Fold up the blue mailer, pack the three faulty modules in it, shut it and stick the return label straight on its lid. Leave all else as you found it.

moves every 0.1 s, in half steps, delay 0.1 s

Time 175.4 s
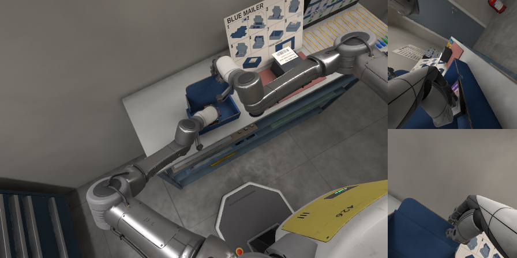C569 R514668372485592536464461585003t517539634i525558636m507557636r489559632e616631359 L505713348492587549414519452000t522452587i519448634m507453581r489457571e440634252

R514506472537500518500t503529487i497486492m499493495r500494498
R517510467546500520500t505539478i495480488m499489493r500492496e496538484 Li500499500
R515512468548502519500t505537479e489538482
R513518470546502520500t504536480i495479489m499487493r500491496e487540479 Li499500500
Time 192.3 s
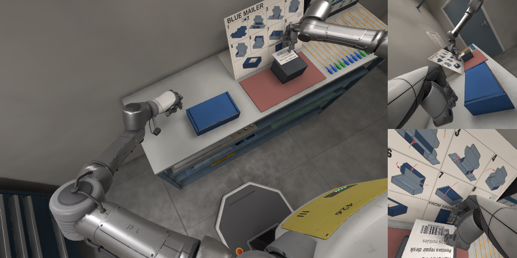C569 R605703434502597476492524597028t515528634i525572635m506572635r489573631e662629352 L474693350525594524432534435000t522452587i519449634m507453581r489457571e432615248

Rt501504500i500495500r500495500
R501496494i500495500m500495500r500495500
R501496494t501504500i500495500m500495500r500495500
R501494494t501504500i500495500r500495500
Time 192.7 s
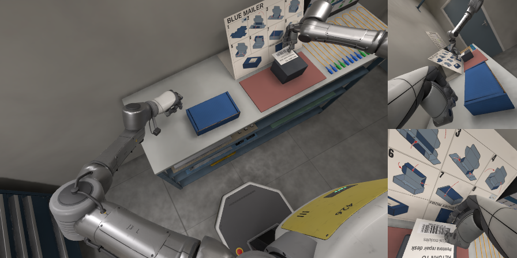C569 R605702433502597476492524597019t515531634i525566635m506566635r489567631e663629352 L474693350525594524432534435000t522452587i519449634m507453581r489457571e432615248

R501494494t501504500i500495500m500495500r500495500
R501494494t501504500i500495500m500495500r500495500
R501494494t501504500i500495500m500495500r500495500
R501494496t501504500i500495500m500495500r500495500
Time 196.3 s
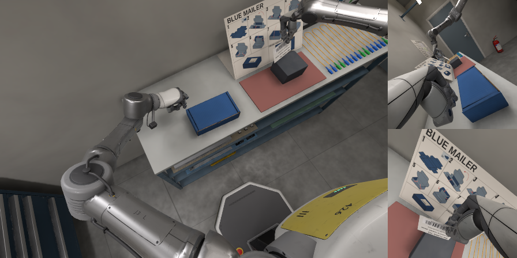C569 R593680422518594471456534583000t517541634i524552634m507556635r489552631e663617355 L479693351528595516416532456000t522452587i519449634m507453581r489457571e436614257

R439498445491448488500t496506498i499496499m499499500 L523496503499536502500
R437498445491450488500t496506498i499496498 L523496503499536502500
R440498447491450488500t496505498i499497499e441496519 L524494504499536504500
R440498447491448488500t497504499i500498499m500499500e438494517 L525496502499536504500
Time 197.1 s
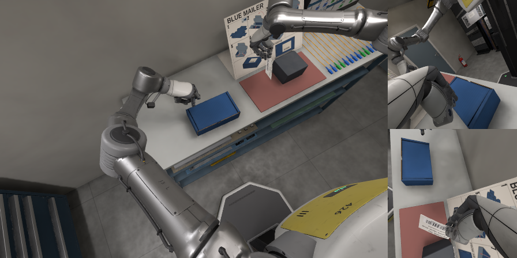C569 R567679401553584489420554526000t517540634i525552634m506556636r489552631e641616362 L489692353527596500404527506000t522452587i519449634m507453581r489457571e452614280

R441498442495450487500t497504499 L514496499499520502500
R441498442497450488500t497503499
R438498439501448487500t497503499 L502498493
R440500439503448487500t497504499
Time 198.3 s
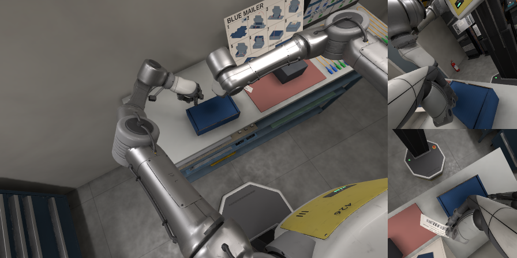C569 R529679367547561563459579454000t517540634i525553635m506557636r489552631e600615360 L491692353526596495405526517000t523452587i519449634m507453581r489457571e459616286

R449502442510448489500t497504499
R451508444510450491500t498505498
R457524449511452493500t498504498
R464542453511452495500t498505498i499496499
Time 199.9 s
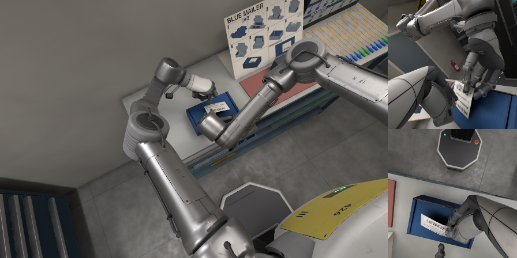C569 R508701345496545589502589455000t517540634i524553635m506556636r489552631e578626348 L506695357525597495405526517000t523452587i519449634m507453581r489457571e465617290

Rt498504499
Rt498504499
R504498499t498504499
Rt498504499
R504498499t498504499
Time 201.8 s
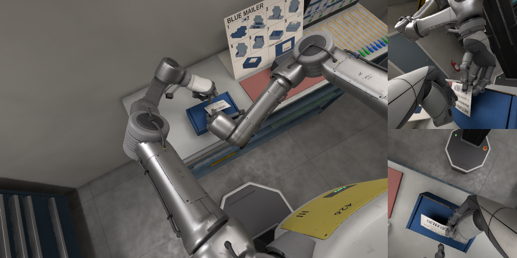C569 R510701345480546587510589455000t517540634i524553635m506556636r489552631e584624352 L506695357525597495405526517000t523452587i519449634m507453581r489457571e465618290

Rt498505498
Rt498504499 L505498497
R503502497500502502500t498504499 L513504495
R503508495t498505499 L521510495e515508513
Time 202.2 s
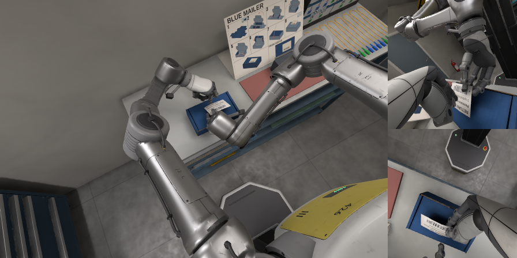C569 R510701345481546587510589455000t517540634i524553635m506556636r489552631e584624352 L506695357525597495405526517000t523452587i519449634m507453581r489457571e465617290

R503510495500502500500t498505499 L525514494500502500500
R503508495t498505499 L525514494
Rt498504498 L525514494
Rt498504498 L525512494
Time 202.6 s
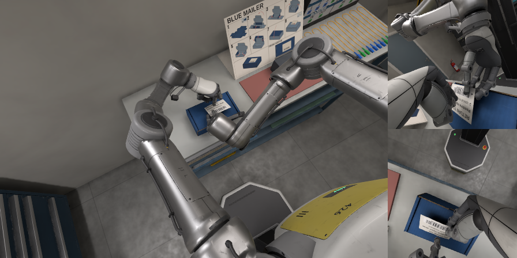C569 R511703344482546587509589455000t517541635i524553635m506556636r489552631e583625351 L511698356525597495405526518000t523452587i519449634m507453581r489457571e466618291

Rt498504498
Rt498505499 L505500497
Rt498505499i500497499
Rt498505499
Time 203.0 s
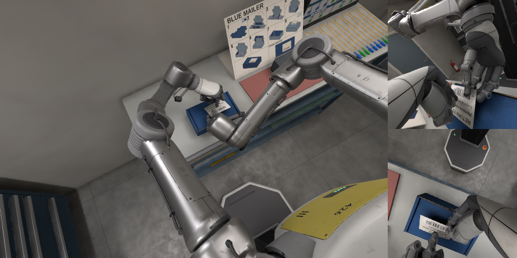C569 R511703344482546587509589455000t517540634i524553635m506556636r489552631e583625351 L514700356525597495405526518000t523452587i519449634m507453581r489457571e467619291

Rt498505499
R500498500500504500500t498505499 L501502498
R498498500500508500500t498505498 L501508498
R498500500497506503500t498504498 L501514498
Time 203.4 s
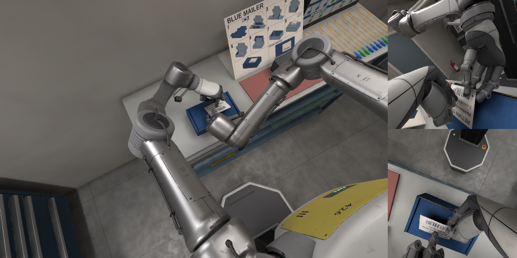C569 R510703345483546587508589455000t517541635i525553635m506556636r489552631e583626351 L514700356525597495405526518000t523452587i519449634m507453581r489457571e467620291

R500500502491502504500t498504498 L503518497
R505498503489500505500t498504499 L503518497
R504498501489500507500t498505499 L503512497
Rt498505499 L503506497
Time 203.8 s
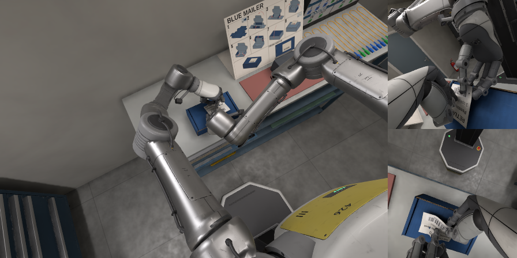C569 R510703345484551585505586449000t517540634i525552635m506556636r489552631e585626352 L514704356526597495405526518000t523452587i519448635m507453581r489457571e469623291

R502498501t498505498m500499500 Li499500500
Rt498505498 L501500496
Rt498505498
Rt498505499 L501500496
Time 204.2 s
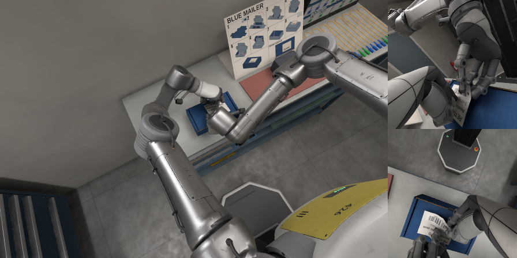C569 R510703345483552584504585448000t517540634i525553635m506556636r489552631e587626352 L514705356526597495405526518000t523452587i518448635m507453581r489457571e470624292

Rt498505499 L501508496
Rt498505499 L501516496
Rt498505498i498494498 L503520497
Rt498505498i498491497 L503522497
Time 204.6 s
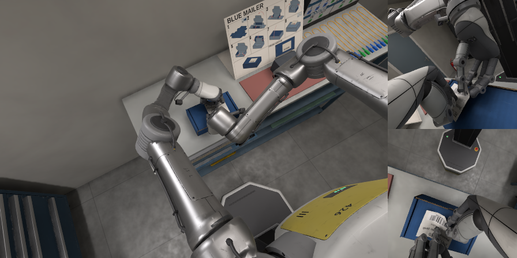C569 R511703345483552584504585448000t517541634i526557636m506557636r489552631e587626352 L514706356526596495405526518000t523452587i518448635m507453581r489457571e470625292

Rt498505498i497488495 L501520498
Rt498505499i497486495
Rt498505498 L503518497
Rt498505498
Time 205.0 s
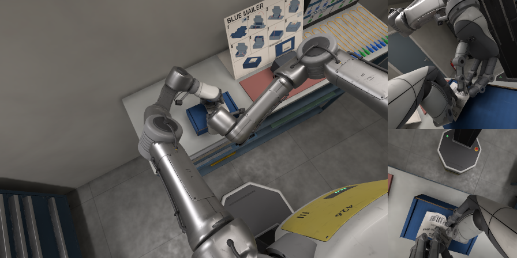C569 R511704345483552584504585448001t517541634i526559637m507558637r489552631e587626352 L514707356526596495405527518000t523452587i519448635m507453581r489457571e471626292

Rt498504499i498490497
Rt499501500i499497499m500499500
R501494498t500500501i500501500m500500499 L503514497
Rt500499500m500500499r500501500
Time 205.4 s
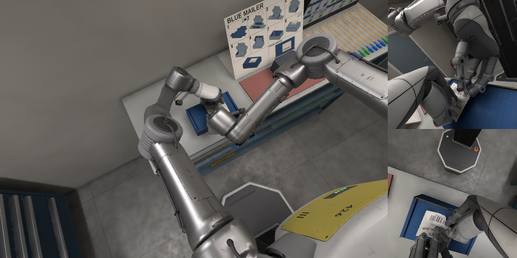C569 R510703345483552584504585448002t517541634i526559637m507560638r489552631e587626352 L514707356526596495405527518000t523452587i519449634m507453581r489457571e471626292

Ri500503500m500500499r500502500
Rt500499499i500505501m500501500
Rt500497500i500504500m500503500r500504500
Rt499494500i500509499m500508499r500509500 Li500499500
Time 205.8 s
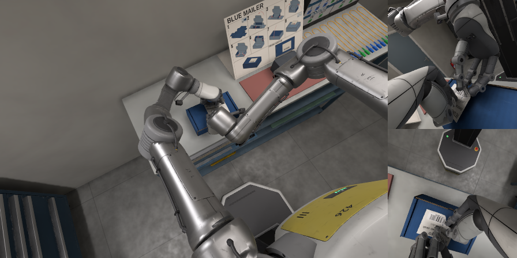C569 R510703345483552584504585448005t517540634i526561637m507561637r489554631e587626352 L514707356526596495405527518000t523452587i519449634m507453581r489457571e471626292

Rt499493500i500513498r500512500
Rt499496500i500514496m500505499r500509500
Rt500499500i499509497m500505500r500506500
Rt500501500i499498500 Li499499500
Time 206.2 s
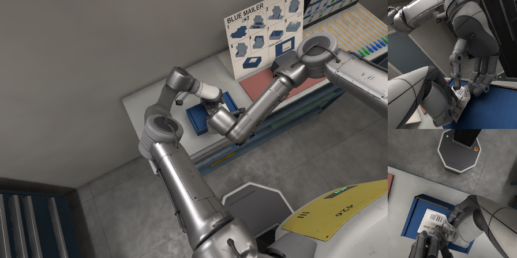C569 R511703345483552584503585448019t516533634i526573635m506564635r489565631e587626352 L514707356526596495405527518000t522453587i519450634m507453581r489457571e472627292

R502500493i499495501m500505500
R502498491i500494501m500505501
R502498489
R501498487i500496500
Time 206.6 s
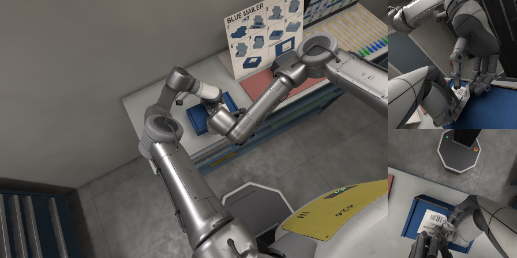C569 R511702345483552584503585448018t516534634i525570636m506566634r489567631e587626353 L514707356526596495405527518000t522453587i519450634m507453581r489457571e472627292

R503496485i499495499 Li499498500
R502496483i499494499m500504502
R501496479i499492498 Li499498500
R503498479i500498499 Li499497500
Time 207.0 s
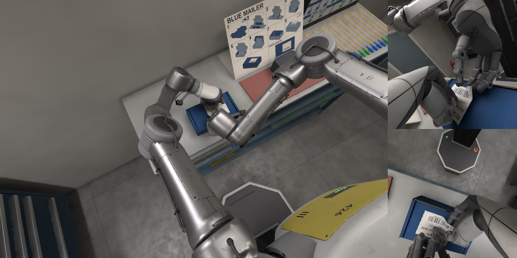C569 R511702342483552584503585448017t516534634i525566636m506568635r489567631e586626352 L514707356526596495405527518000t522453587i519450634m507453581r489457571e471626292

R503500485
R503500485i500502500
R502498483m500499499 Li499497501
R501496485m500497499 Li499496501
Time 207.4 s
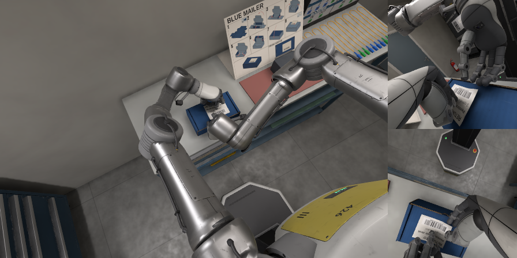C569 R511702338483552584504585448018t516534634i525566635m506570636r489567631e585627351 L514707356526596495405527518000t522453587i519450634m507453581r489457571e472627292

R500498492 Li499495501
Li499493502
hold
Li498492502
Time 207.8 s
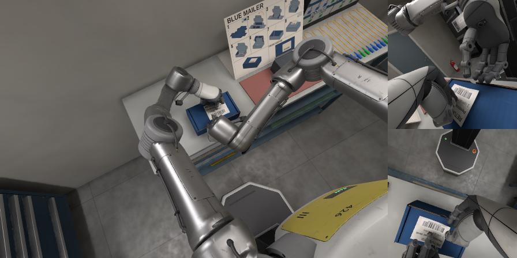C569 R511701337483552584504585448016t516534634i524566635m506567635r489567631e584627351 L514707356526596495405526518000t522453587i519449634m507453581r489457571e472627292

Li498492502
Li498491502
R502500501 Li498491502
Li498490502
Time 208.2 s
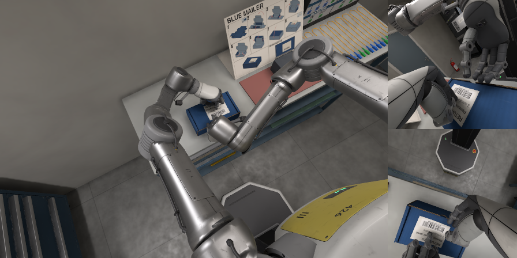C569 R511701337483552584504585448016t516534634i524566635m506567635r489567631e584627351 L513707356526596495405526518000t522453587i519448634m507453581r489457571e471626292

Li498490502
Li498489502
hold
R502498500t500499500i500502500m500501500r500502500 Li498489502
R502486483t499495500i500506500m500505500r500506500 L505512497i498488502
R503468462t499492500i500509500m500508500r500509500
R512448458t498490500i500511501m500511500r500511500 L505502497
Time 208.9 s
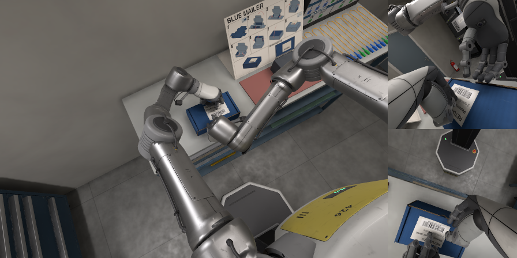C569 R511701336483552584504585448019t516533634i524568635m506568635r489569631e584627351 L513707356526596495405526518000t522452587i518448635m507453581r489457571e471626292

R523436470t498489500i500511501m500511500r500511500 L505492495500498502500i498488502
R545438499t499491500i500509500m500509500r500509500 L493486471i498490502
R566450527 L476486442i499497500
R578458543 L476500442500500500500i501505499
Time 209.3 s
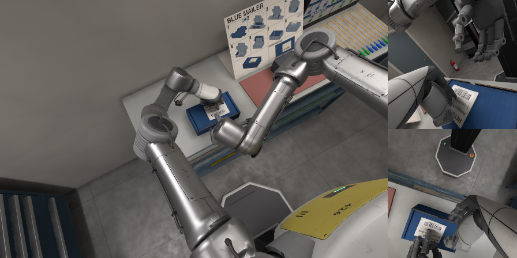C569 R515688330482552584504585448044t514521634i524581636m506581635r489582631e585621353 L512706354525597495405525518000t523452587i517441637m507453581r489457571e467623290

R581460546 L487518464i501507498
R582462548 L497518486i501505499
R580464548
R555476532 L502500500i500503499
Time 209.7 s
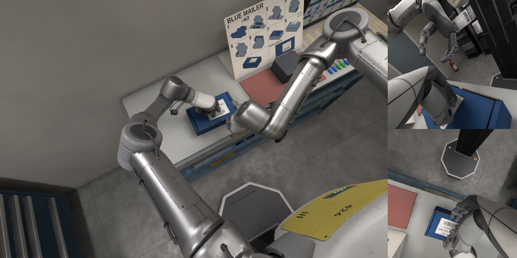C569 R532680340482552584503585448049t513518634i524584635m506584635r489584631e603613361 L509707346525597495405526518000t523452587i518444636m507453581r489457571e460622285

R521490511 L505488503i501504499
L515482527i500503499
L532482554i500501500
L543492568i500499500
